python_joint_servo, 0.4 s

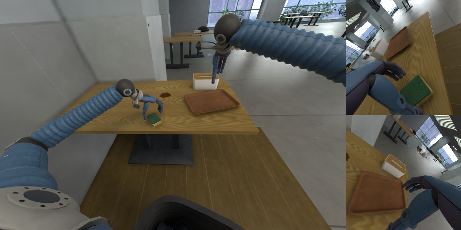R joints 105 20 -79 96 -119 92 -107, 779 76 267, 0 0 -100, 100 0 0, 116, tips 15 -27 139, 23 111 142, 6 111 142, -11 111 137. L joints 27 68 -12 127 72 -72 8, 588 390 64, 0 0 -100, -84 54 0, 93, tips 15 13 142, 23 -95 142, 6 -95 142, -10 -96 137. Torso joints 234. Camera 142 39 532, 68 33 -66, 39 -92 -6
right.servo_j([1.830, 0.348, -1.382, 1.677, -2.072, 1.611, -1.871])
right.gripper.move(0.116)
right.move_thumb(0.015, -0.027, 0.139)
right.move_index(0.023, 0.111, 0.142)
right.move_middle(0.006, 0.111, 0.142)
right.move_ring(-0.011, 0.111, 0.137)
left.servo_j([0.469, 1.187, -0.206, 2.221, 1.257, -1.251, 0.148])
left.gripper.move(0.093)
left.move_thumb(0.015, 0.013, 0.142)
left.move_index(0.023, -0.095, 0.142)
left.move_middle(0.006, -0.095, 0.142)
left.move_ring(-0.010, -0.096, 0.137)
torso.move(0.234)

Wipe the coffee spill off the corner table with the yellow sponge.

right.servo_j([1.830, 0.348, -1.382, 1.678, -2.072, 1.612, -1.869])
left.servo_j([0.421, 1.181, -0.214, 2.213, 1.223, -1.209, 0.136])
left.gripper.move(0.079)
left.move_thumb(0.015, 0.007, 0.141)
left.move_index(0.023, -0.086, 0.142)
left.move_middle(0.006, -0.086, 0.142)
left.move_ring(-0.010, -0.087, 0.137)
